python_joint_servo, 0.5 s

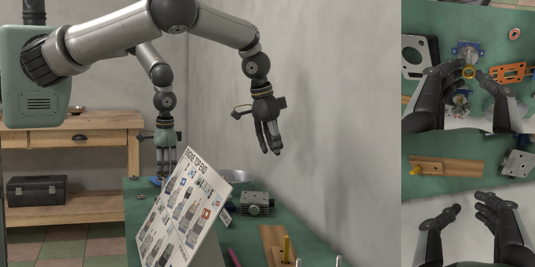R joints 119 45 -124 88 -67 9 58, 648 -350 266, 26 -3 -96, 27 96 4, 25, tips 0 -23 145, 23 21 147, 0 20 147, -23 21 147. L joints 103 6 -114 104 -65 6 86, 440 -19 137, 1 0 -100, 20 98 0, 20, tips 0 21 145, 23 -13 146, 0 -17 147, -23 -12 146. Torso joints 783. Base. Camera -10 -1405 512, 38 91 -17, 92 -38 1
right.servo_j([2.076, 0.787, -2.170, 1.539, -1.165, 0.154, 1.014])
right.gripper.move(0.025)
right.move_thumb(0.000, -0.023, 0.145)
right.move_index(0.023, 0.021, 0.147)
right.move_middle(0.000, 0.020, 0.147)
right.move_ring(-0.023, 0.021, 0.147)
left.servo_j([1.790, 0.103, -1.986, 1.821, -1.139, 0.107, 1.493])
left.gripper.move(0.020)
left.move_thumb(0.000, 0.021, 0.145)
left.move_index(0.023, -0.013, 0.146)
left.move_middle(0.000, -0.017, 0.147)
left.move_ring(-0.023, -0.012, 0.146)
torso.move(0.783)
base.move(0.000, 0.000, 0.000)

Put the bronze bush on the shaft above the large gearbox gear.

right.move_thumb(0.000, -0.023, 0.144)
right.move_index(0.023, 0.020, 0.147)
right.move_ring(-0.023, 0.020, 0.147)
left.servo_j([1.768, 0.093, -1.998, 1.804, -1.129, 0.089, 1.485])
left.gripper.move(0.005)
left.move_thumb(0.000, 0.018, 0.144)
left.move_middle(0.000, -0.013, 0.145)
left.move_ring(-0.023, -0.013, 0.146)
